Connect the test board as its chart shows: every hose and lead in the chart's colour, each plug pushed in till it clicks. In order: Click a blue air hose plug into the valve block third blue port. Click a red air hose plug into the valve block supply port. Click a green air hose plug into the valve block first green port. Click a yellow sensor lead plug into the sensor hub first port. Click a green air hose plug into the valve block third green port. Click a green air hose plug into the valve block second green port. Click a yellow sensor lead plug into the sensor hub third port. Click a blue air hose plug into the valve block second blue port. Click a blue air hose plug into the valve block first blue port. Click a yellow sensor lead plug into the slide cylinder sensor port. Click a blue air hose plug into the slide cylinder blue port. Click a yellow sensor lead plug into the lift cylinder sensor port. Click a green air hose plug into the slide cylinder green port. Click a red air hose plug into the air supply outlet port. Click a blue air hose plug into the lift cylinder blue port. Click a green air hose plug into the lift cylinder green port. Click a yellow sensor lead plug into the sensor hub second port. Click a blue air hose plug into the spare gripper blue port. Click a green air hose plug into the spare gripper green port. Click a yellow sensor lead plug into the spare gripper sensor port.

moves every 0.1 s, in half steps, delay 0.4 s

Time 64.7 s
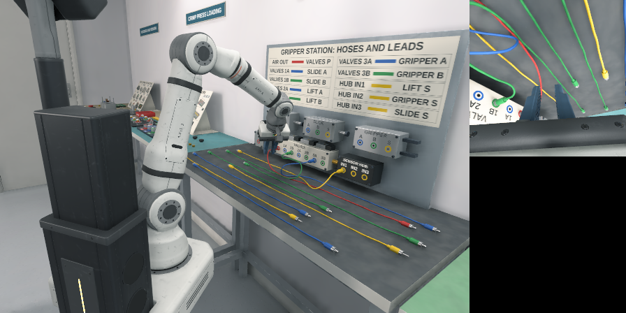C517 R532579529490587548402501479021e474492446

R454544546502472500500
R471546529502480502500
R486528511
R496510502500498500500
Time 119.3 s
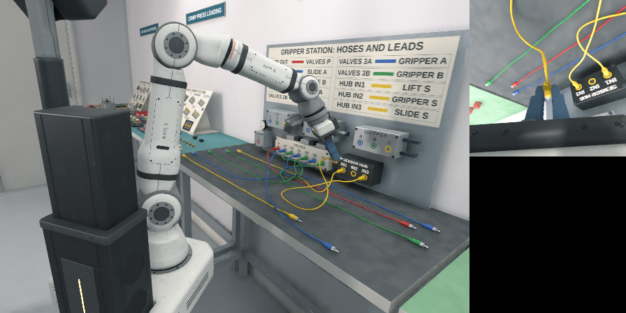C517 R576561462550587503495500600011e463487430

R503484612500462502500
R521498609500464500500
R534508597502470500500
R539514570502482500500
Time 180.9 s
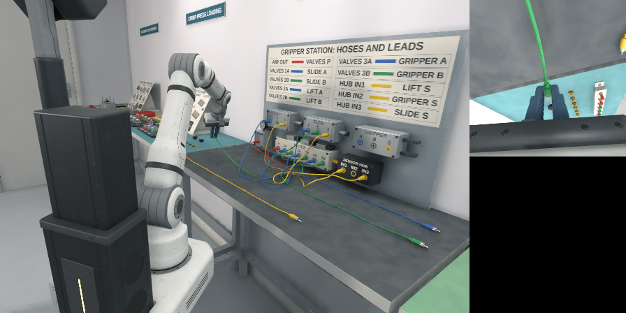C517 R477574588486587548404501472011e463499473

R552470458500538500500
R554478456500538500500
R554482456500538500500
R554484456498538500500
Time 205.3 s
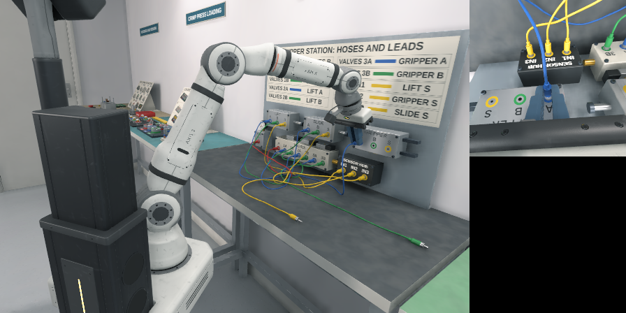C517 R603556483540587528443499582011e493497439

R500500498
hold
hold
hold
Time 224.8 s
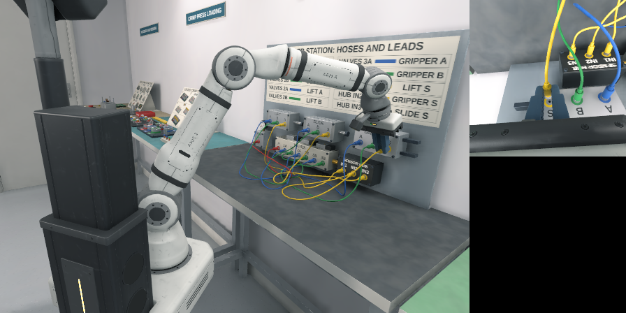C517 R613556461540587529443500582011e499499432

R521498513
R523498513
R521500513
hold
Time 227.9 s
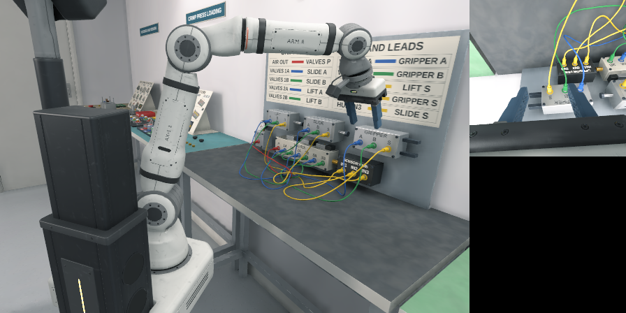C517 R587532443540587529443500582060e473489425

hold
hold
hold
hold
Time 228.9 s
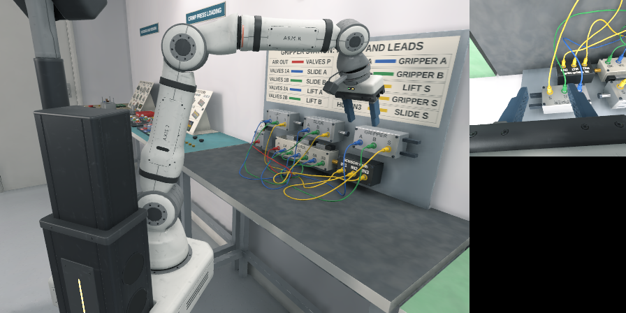C517 R587532443540587528443500582060e472489425

done
